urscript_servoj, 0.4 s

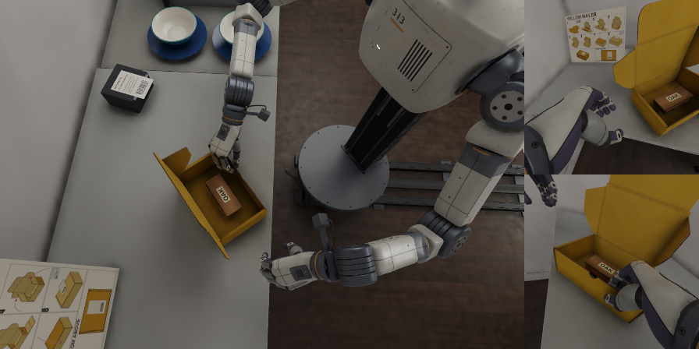R joints 36 44 -59 107 36 -42 49, 538 -88 839, 4 40 -92, 95 27 16, 1, tips 15 40 125, 21 59 125, 4 53 126, -13 51 122, -27 54 109. L joints 25 28 -10 104 47 -79 25, 582 195 930, -3 -44 -90, -100 8 0, 40, tips 15 -20 125, 21 -74 125, 4 -74 126, -12 -75 122, -27 -77 109. Torso joints 709. Base. Camera 662 229 1728, -19 -26 -95, -83 55 1
servoj([0.6266, 0.7725, -1.0268, 1.8705, 0.6369, -0.7245, 0.8630]) # right
rq_move(253) # right
set_thumb([0.015, 0.040, 0.125]) # right
set_index([0.021, 0.059, 0.125]) # right
set_middle([0.004, 0.053, 0.126]) # right
set_ring([-0.013, 0.051, 0.122]) # right
set_little([-0.027, 0.054, 0.109]) # right
servoj([0.4346, 0.4805, -0.1777, 1.8204, 0.8164, -1.3793, 0.4404]) # left
rq_move(150) # left
set_thumb([0.015, -0.020, 0.125]) # left
set_index([0.021, -0.074, 0.125]) # left
set_middle([0.004, -0.074, 0.126]) # left
set_ring([-0.012, -0.075, 0.122]) # left
set_little([-0.027, -0.077, 0.109]) # left
set_torso([0.709])
set_base([0.000, 0.000, 0.0000])

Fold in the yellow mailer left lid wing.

servoj([0.6245, 0.7742, -1.0256, 1.8711, 0.6372, -0.7233, 0.8656]) # right
rq_move(255) # right
set_thumb([0.019, 0.072, 0.107]) # right
set_index([0.020, 0.039, 0.117]) # right
set_middle([0.005, 0.044, 0.120]) # right
set_little([-0.027, 0.052, 0.109]) # right
servoj([0.4654, 0.4049, -0.1363, 1.6483, 0.8784, -1.2625, 0.4155]) # left
rq_move(151) # left
set_ring([-0.012, -0.074, 0.122]) # left
set_little([-0.028, -0.077, 0.109]) # left
set_base([0.000, 0.000, -0.0006])
